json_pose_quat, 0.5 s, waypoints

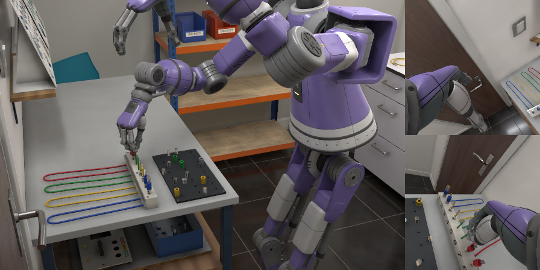R 515 -118 92, 0 0 -100, 80 60 0, 3, tips 15 39 124, 24 57 125, 6 55 125, -10 43 56. L 536 209 497, 0 0 -100, -100 0 0, 96, tips 15 12 123, 21 -106 124, 4 -106 125, -13 -107 122. Base. Camera 765 1157 773, -31 -84 -45, -94 35 -1
{"right": {"position": [0.515, -0.118, 0.092], "rotation": [0.001, 0.447, 0.894, 0.001], "gripper": 0.003, "thumb": [0.015, 0.039, 0.124], "index": [0.024, 0.057, 0.125], "middle": [0.006, 0.055, 0.125], "ring": [-0.010, 0.043, 0.056]}, "left": {"position": [0.536, 0.209, 0.497], "rotation": [0.001, 0.707, -0.707, 0.002], "gripper": 0.096, "thumb": [0.015, 0.012, 0.123], "index": [0.021, -0.106, 0.124], "middle": [0.004, -0.106, 0.125], "ring": [-0.013, -0.107, 0.122]}, "base": [0.000, 0.000, 0.000]}

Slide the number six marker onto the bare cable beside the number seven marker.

{"right": {"position": [0.515, -0.118, 0.054], "rotation": [0.001, 0.367, 0.930, 0.001], "gripper": 0.000, "thumb": [0.015, 0.049, 0.120], "index": [0.023, 0.053, 0.123], "middle": [0.006, 0.050, 0.122]}}
